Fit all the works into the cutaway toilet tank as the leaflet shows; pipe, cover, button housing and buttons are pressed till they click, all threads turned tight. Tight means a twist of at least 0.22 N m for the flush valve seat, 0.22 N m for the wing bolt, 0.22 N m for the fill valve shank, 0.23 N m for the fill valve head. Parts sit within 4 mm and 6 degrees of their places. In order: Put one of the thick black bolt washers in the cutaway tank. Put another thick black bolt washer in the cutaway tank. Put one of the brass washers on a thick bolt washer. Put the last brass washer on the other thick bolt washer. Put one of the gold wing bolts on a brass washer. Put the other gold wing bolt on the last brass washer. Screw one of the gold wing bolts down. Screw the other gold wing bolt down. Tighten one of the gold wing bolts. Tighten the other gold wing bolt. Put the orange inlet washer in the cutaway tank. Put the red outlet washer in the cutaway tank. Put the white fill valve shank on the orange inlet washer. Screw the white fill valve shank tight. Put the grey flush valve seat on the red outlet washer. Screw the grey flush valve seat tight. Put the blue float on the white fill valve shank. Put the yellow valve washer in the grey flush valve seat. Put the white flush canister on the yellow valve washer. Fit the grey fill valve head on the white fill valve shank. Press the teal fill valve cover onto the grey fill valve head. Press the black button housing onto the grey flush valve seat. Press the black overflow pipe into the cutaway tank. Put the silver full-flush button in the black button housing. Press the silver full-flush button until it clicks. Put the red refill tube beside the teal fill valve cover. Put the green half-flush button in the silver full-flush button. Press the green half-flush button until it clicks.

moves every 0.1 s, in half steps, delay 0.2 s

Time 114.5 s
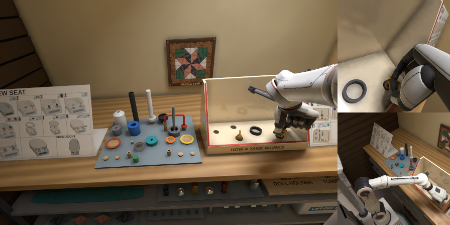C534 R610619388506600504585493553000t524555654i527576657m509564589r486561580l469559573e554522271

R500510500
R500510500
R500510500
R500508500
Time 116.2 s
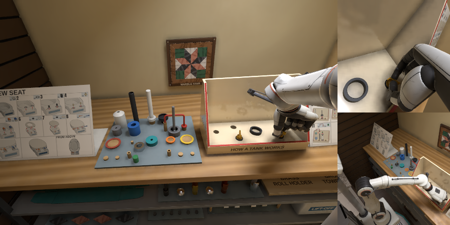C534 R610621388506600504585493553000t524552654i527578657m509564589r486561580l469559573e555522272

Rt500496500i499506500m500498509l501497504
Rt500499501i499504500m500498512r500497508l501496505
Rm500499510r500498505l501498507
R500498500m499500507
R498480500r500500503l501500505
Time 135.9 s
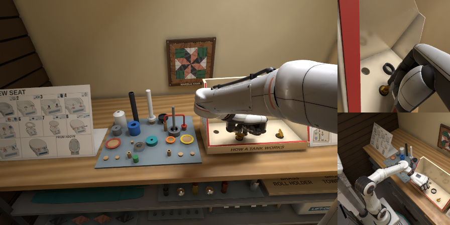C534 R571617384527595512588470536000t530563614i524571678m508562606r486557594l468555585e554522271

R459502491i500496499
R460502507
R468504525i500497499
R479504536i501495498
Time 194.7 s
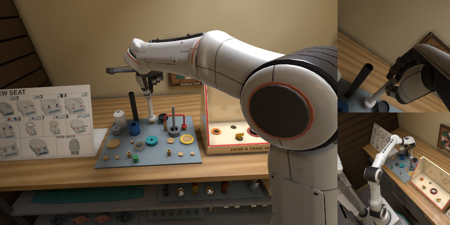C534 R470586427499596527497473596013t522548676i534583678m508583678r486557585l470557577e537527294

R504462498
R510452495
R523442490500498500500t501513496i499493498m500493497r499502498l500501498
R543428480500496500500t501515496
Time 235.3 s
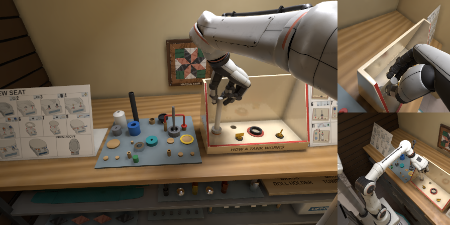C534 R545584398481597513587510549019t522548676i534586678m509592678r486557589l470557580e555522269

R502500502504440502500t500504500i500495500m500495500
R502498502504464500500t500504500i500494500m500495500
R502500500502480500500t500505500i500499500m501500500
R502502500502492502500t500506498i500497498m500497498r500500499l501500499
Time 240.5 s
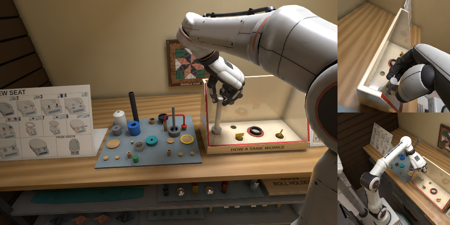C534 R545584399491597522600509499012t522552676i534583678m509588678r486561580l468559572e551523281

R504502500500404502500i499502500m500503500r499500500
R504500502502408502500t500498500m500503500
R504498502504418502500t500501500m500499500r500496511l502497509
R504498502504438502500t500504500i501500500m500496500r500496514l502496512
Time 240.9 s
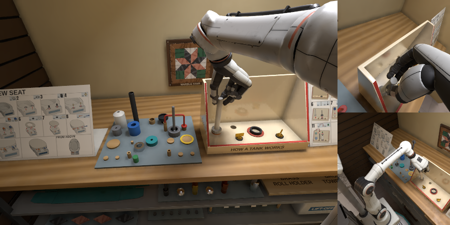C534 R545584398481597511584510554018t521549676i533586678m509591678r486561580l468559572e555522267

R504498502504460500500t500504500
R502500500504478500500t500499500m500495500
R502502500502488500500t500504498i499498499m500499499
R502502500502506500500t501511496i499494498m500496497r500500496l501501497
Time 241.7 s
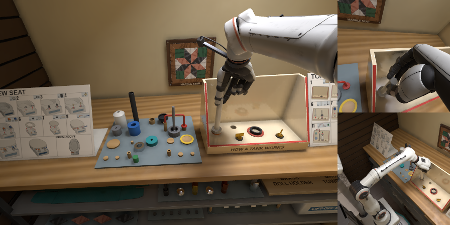C534 R545584398477597506564510577012t521552676i534583677m509589677r486557590l470556581e556523264

R498502496498596500500l500500498
R498502498498590500500t500507498i499497499m500496499r500500499
R498502498496570498500t499500500i499500500m500500499r500500502l500500502
R498502498496528498500t499499500i500501500m500501500
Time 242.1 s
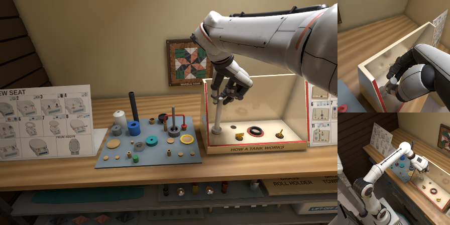C534 R545584398485597520597510523012t522552676i534583677m509589678r486557586l470557578e553522276

R502502498498480500500t500499500i500502500m500502500
R506502498498440502500t500498500i500502500m500502500
R506502500498412502500t500498500i500502500m500502500
R504502502500404502500m500500499
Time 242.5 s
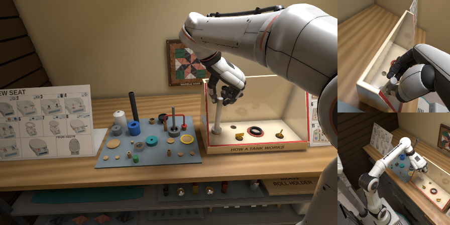C534 R545584399488597520599509514016t521550676i534586678m509591678r486557588l470557580e553522276

R504500502502412502500t500498500m500498500r500500501
R504498502504428502500t500504500i500496500m500496500r500500506l500499505
R502498502504450500500t500504500r500500505
R502500502504470500500t500504500i500496500m500501500
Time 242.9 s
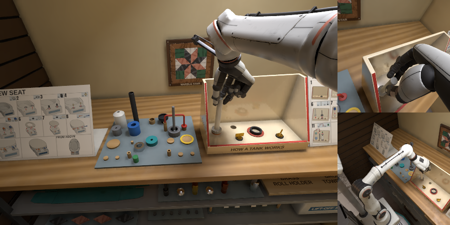C534 R545584398478597506569511571019t521548676i534587678m509591677r486557589l470557580e555522264

R502500500504484502500t500499500i500495500
R500502498502498502500m500501500
R500502498502518500500i500498500
R500502498500538500500t500506498i499499499m500498499r500500499l501500499
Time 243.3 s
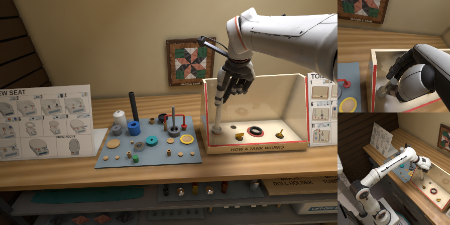C534 R545584398477597503553510584015t522549677i534582678m509591678r486557593l469556584e555523263

R500502496500558500500t501511497i498497498m500496499r500500496l501501496
R498502496500576498500t501516495i498494497m499493497
R498502496498592498500t502517495i498492497m499493497r500500496l501501496
R498502496498596498500t501510497i499494498m500495498r500500498l500500499
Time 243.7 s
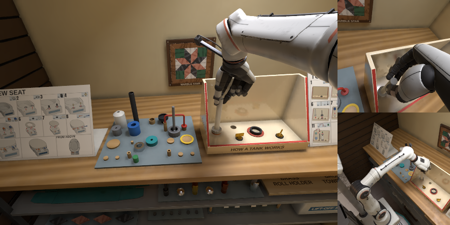C534 R545584398479597511578510562012t522552676i534582678m509590677r486557591l470556582e555522266

R498502496498580498500t500501500i500498500m501499500r500500501l500500501
R500502496498546500500t499498500i500501500m501501500r500500503l500499502
R502502498496500500500t499497500i499501500m500502500r500500502
R504502498496456500500t500497500i499502500m500502500l500500501
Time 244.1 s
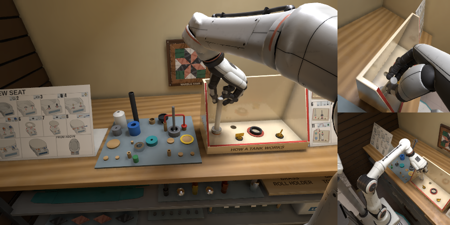C534 R544584399490597523599509504013t522552676i535583678m509590677r486557590l470557581e551523281

R506502500498420502500t500497500i500502500m500503500
R506502500500402502500i500502500m500502500
R506500500502406502500m500499500
R504498502504418502500t500502501i500497500r500500503l501499503
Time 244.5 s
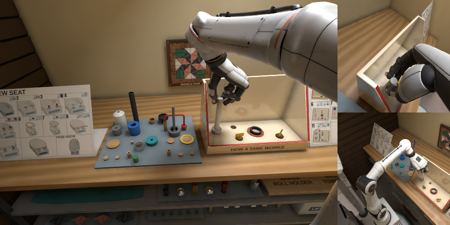C534 R545584399483597515591510540019t522548676i534585678m509593677r486557591l470556582e555522270

R502498502504444502500t500503501i500494500m499496501
R502500502504462500500t500504500m500496501
R502500500504478500500t500506499i500494499m500495500
R502500500502492502500t500504499i499498499m500499499
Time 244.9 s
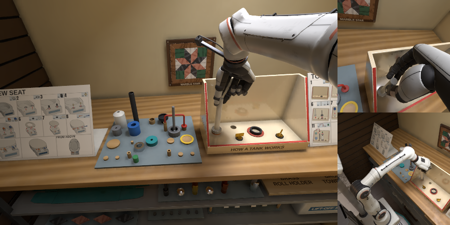C534 R545584398477597504559511580015t522550677i534582678m509590678r486557594l470555585e555523263

R500502498500510502500t500510497i499495498m499497498r500500497l500501497
R500502498500530500500t501517494i498493497m499494497r500500496l501500496
R500500496502552498500t501518494i498492497m500492497r500500496l501500496
R500500496500568498500r500500496l501501496
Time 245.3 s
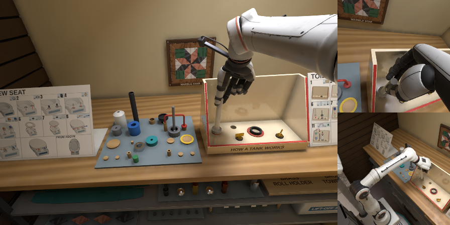C534 R545584398477597504558510580011t522552677i534580678m509589678r486557592l470556583e555523263

R500500496498584500500r500500496l501501496
R498500496498598500500t502514496i498493498l500500498
R498500496498588498500t501506498i499497499m500497499r500500501l500499501
R498500496498564498500t500499500i500500499m500501500r500500503l500499502
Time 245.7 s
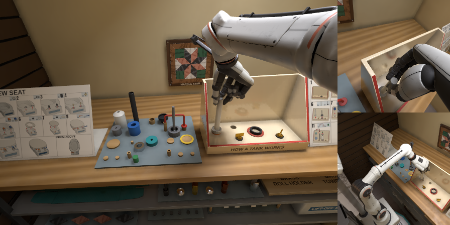C534 R545584399483597517592510538010t521553676i534580678m509589678r487557587l471556578e554522273

R500502496498518500500t500499500i500501500
R504502496496474500500t500498500i500502500m500501500
R506502498496434502500t500498500i500502500m500502500
R506502500498406502500t499496500i500503500m500504500
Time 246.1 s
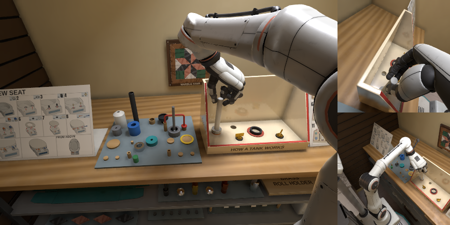C534 R544584399490597522599509506014t522551677i535582678m509591678r487557589l470555580e552523279

R506500500502402502500i499503500m500503500
R504500500504414502500t500501500i499500500m500499500r499500503l500500503
R504500502504434502500t500505500i499495500m500494500r499500505l500500505
R504498502504454502500
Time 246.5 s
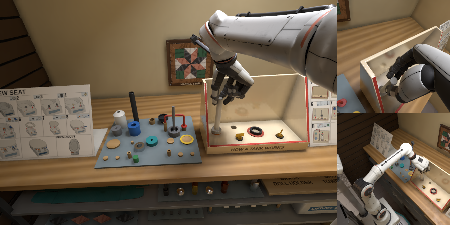C534 R545584398479597509577510563021t521547677i534586678m509595678r487557589l470555580e555522265

R502500500504474500500t500502500i500494500m500494500
R502500500502486500500i500498499m500499499
R500502500502502500500t500509497i499496498m499496498r500501498l500500498
R500502498502520500500t501515495i499494497m499494497r500500496l501500496
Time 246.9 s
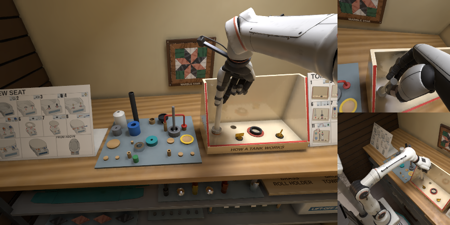C534 R545584398477597503554510583014t522550677i534581679m509589679r486557594l470555585e555523263

R500500496500542500500t501519493i498492497m499492497r500500496l501501496
R500502496500562500500t502517494m500492497r500500496l501501496
R500502496500578500500r500500496l501501496
R498500496498594500500r500501496
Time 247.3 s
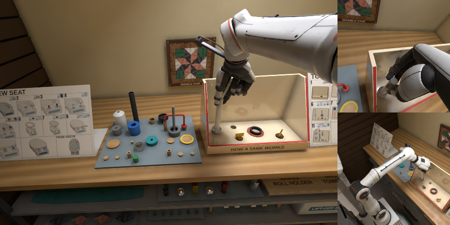C534 R545584398478597509571510570011t521552676i534581678m508589678r486557590l470556581e556522265

R498500496496594498500r500501496l500501497
R498500496498576498500m499491496r500501496l500501497
R500500494498550500500
Rm499489496r500501496l500501497
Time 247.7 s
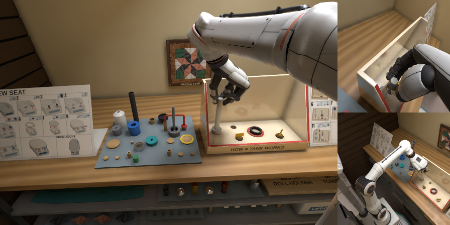C534 R544584399489597521599509512010t519553676i534580678m509590678r486558585l470557576e551523280

R501500494496506502500t507515496
hold
Rr499502498l500501499
R500502498500500500500
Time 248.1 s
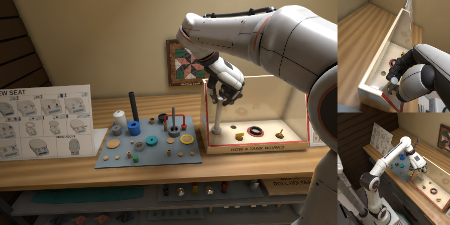C534 R544584399492597523600509497010t518554676i534580678m509591678r486558581l469558573e550523283

hold
Rt509514495r500502499
hold
R500502498500500500500
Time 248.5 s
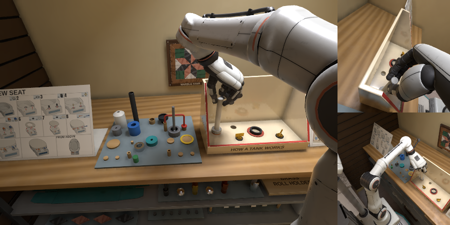C534 R544584399492597523600509497010t518554676i534580678m509591678r486560580l469559572e550523283

hold
hold
Rt503513496m500488495
Rt502510497i499495498m500491496
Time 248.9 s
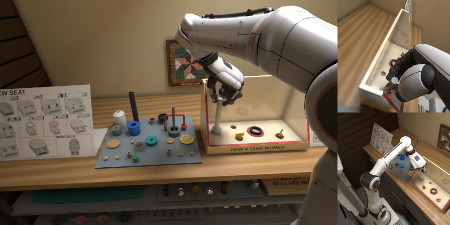C534 R544584400493597523600508497009t522554676i533579677m509591678r486561579l469559572e550523284

R501500494498500502500t501503499i500498499m500497499
R503500492t500499500i500501500m500501500
R503500492498500504500t500499500i500501500m500501500
Rt500499500i499502500m500502500
Rt500498500i499503500m500502500
R502502494t500497500i499503500m499503500
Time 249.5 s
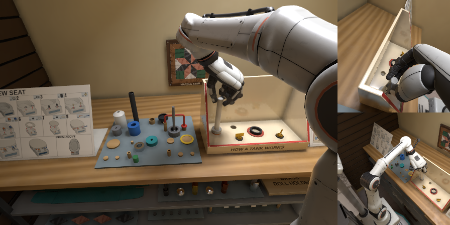C534 R544584399492597522599510496013t523553676i534581678m509593678r486561579l469559572e550523283

Rt500497499m500501500
R502504496498498500500t500498500i499500499m500499500r501500500l499500500
Rm500497500
R502504498500496500500m500496500
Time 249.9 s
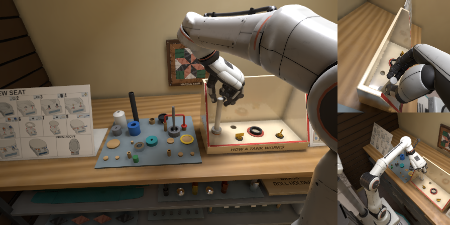C534 R544584399491597522599510496019t522549675i534586678m509595678r486561579l469559572e550523283

R502502498500478500500t500501500m500496500r499500500l501500500
R504502498500452500500m500498500
R506502500498424502500i500498500m500499500
R504502500500404502500
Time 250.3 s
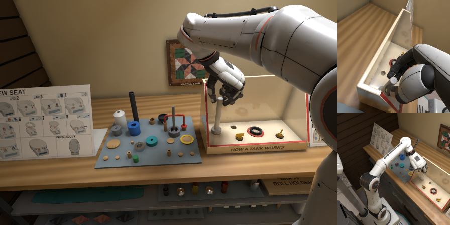C534 R544584399490597521599509507018t522549676i533586677m509591678r486561579l468559572e552523278

R504500500502404502500
R504500502504416502500t499498501i500501500m500499500r500497510l502497509
R504500502504438502500t499501501r500496515l502496513
R502498502504458502500t499502500i500502500
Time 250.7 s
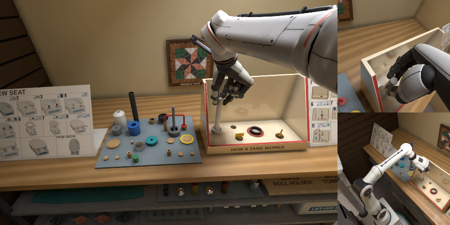C534 R545584398479597508575510566017t522549676i533585678m509590678r486561580l468559572e555522265

R502500500502476502500t500505500
R502500500502488502500
Rt501509497i500496499m500494497r500500499l500500499
R502502500502498500500t502522492i499489497m500487495r500500496l501500496
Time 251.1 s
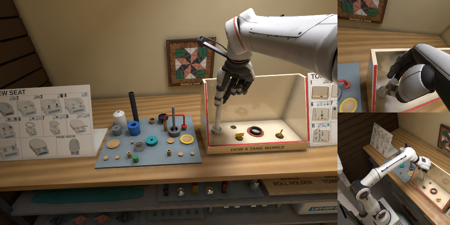C534 R545584398477597502554511584016t522550677i533587678m509590679r486557594l470555585e555523263

Rt503534485i498484494m499481492
Ri498487495r500500496l501501496
Rt503534485m499482492r500500496l501501496
Rr500500496
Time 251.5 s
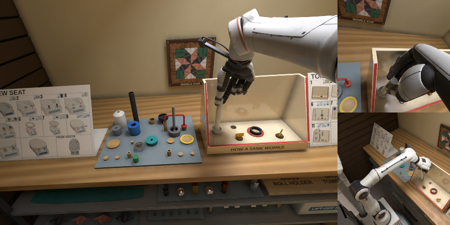C534 R545584398477597503552510585010t522553676i533581676m509588678r486557590l470556581e555523263

R502500502500502500500r500501496l500501497
R502500500500512500500r500501496l500501497
R502500500500526498500
R502500500500534498500m499481492r499501496l500501497
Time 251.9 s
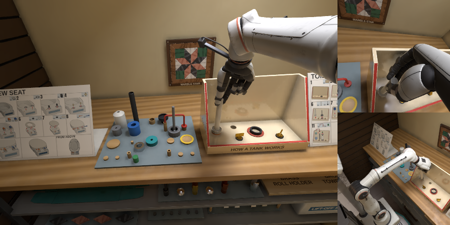C534 R545584398477597503554510584009t522553676i533581676m509588678r486558585l470557577e555523262

R502500500500536498500
R502500500500536500500
R504500498498536500500t507533486i498491497m499479491r500502498l500501498
R504500498498536500500
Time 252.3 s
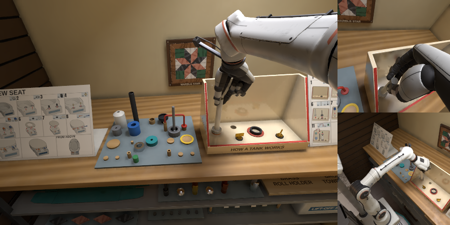C534 R544584398479597510572508569009t518554675i533580676m509590678r486558581l469558574e556522264

R504500496498536500500
R504500496498536500500
R504502496498538500500t512532487m498476490r499501500
R504500496498538500500
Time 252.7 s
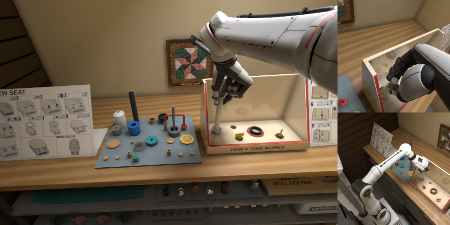C534 R544584399482597515587508549009t516555675i533579676m509591679r486560579l469559572e555522269

R503500494498536500500
R503500494496536500500t514532486m499476489
R503502494496538500500
R503502494498532500500t516531487
